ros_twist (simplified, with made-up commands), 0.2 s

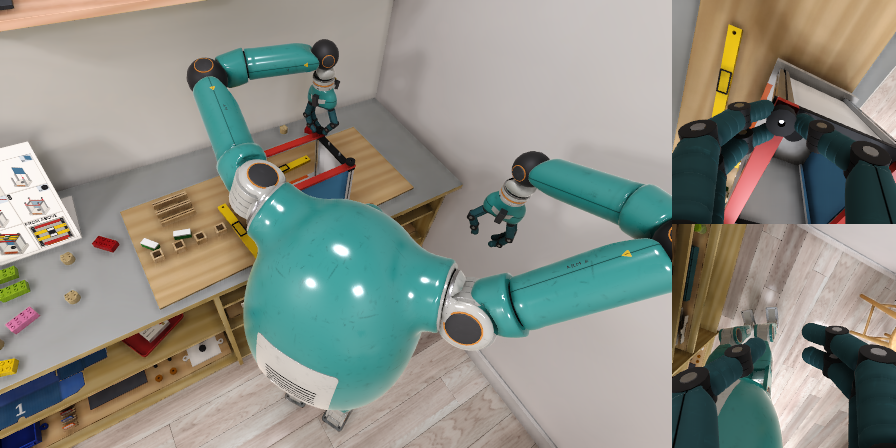R 297 -242 265, 3 1 -100, -6 -100 -1, 31, tips 0 -25 145, 12 23 147, -12 23 147. L 428 309 260, 0 0 -100, -9 -100 0, 15, tips 0 17 144, 12 -16 146, -12 -15 146. Base. Camera -393 -124 1001, 56 23 -79, 48 -88 8

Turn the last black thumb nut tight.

right_twist: {linear: {x: 0.000, y: 0.000, z: 0.000}, angular: {x: 0.00, y: 0.00, z: 0.00}}
right_gripper: {position: 0.030}
right_thumb: {thumb_x: 0.000, thumb_y: 0.000, thumb_z: 0.000}
right_index: {index_x: 0.000, index_y: 0.000, index_z: 0.000}
right_middle: {middle_x: 0.000, middle_y: 0.000, middle_z: 0.000}
left_twist: {linear: {x: -0.006, y: 0.002, z: -0.001}, angular: {x: -0.02, y: -0.03, z: -2.07}}
left_gripper: {position: 0.001}
left_thumb: {thumb_x: 0.000, thumb_y: 0.000, thumb_z: 0.000}
left_index: {index_x: 0.000, index_y: 0.000, index_z: 0.000}
left_middle: {middle_x: 0.000, middle_y: 0.000, middle_z: 0.000}
cmd_vel: {linear: {x: 0.000, y: 0.000}, angular: {z: 0.00}}
